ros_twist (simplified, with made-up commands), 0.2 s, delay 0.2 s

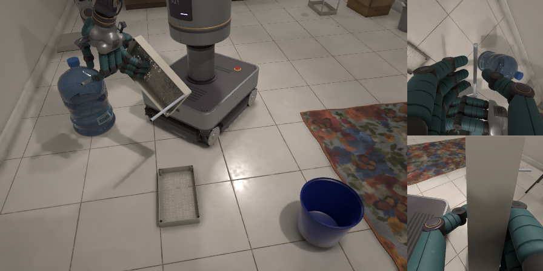R 497 34 586, -3 86 -51, 99 10 11, 0, tips 0 -20 232, 37 6 229, 0 5 229, -37 5 229. L 694 -37 659, 11 -41 -90, 3 -91 42, 33, tips 0 32 232, 37 -30 234, 0 -29 234, -37 -30 235. Camera 1332 1000 1291, -59 -44 -68, -58 81 -2

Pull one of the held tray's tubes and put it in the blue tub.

right_twist: {linear: {x: 0.000, y: 0.000, z: 0.000}, angular: {x: 0.00, y: 0.00, z: 0.00}}
right_gripper: {position: 0.000}
right_thumb: {thumb_x: 0.000, thumb_y: 0.000, thumb_z: 0.000}
right_index: {index_x: 0.000, index_y: 0.000, index_z: 0.000}
right_middle: {middle_x: 0.000, middle_y: 0.000, middle_z: 0.000}
right_ring: {ring_x: 0.000, ring_y: 0.000, ring_z: 0.000}
left_twist: {linear: {x: 0.008, y: -0.020, z: -0.038}, angular: {x: 0.00, y: 0.00, z: 0.00}}
left_gripper: {position: 0.033}
left_thumb: {thumb_x: 0.000, thumb_y: 0.000, thumb_z: 0.000}
left_index: {index_x: 0.000, index_y: 0.000, index_z: 0.000}
left_middle: {middle_x: 0.000, middle_y: 0.000, middle_z: 0.000}
left_ring: {ring_x: 0.000, ring_y: 0.000, ring_z: 0.000}
